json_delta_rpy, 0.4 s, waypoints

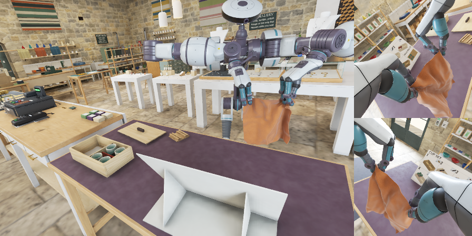R 599 -2 1125, -5 21 -98, 100 2 -5, 0, tips 20 49 154, 31 60 154, 6 60 154. L 656 154 1147, 0 -4 -100, -56 83 -3, 0, tips 21 -52 153, 31 -66 155, 4 -62 155. Base. Camera 1463 -105 1421, -88 -26 -39, -24 97 -11

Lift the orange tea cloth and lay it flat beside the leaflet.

{"right": {"position": {"x": -7.9, "y": 45.5, "z": 3.7}, "rotation": {"roll": -7.0, "pitch": -1.7, "yaw": -5.7}, "thumb": {"thumb_x": 4.7, "thumb_y": 30.4, "thumb_z": -12.8}, "index": {"index_x": -2.8, "index_y": -16.9, "index_z": -7.8}, "middle": {"middle_x": 0.9, "middle_y": -8.4, "middle_z": -4.5}}, "left": {"position": {"x": -5.5, "y": 46.2, "z": -12.3}, "rotation": {"roll": 1.1, "pitch": -0.2, "yaw": 12.6}, "thumb": {"thumb_x": 3.2, "thumb_y": -28.6, "thumb_z": -12.3}, "index": {"index_x": -2.1, "index_y": 18.5, "index_z": -8.4}, "middle": {"middle_x": 2.6, "middle_y": 10.3, "middle_z": -5.7}}, "base": {"forward": 0.1, "left": 0.0, "turn_left": 0.0}}
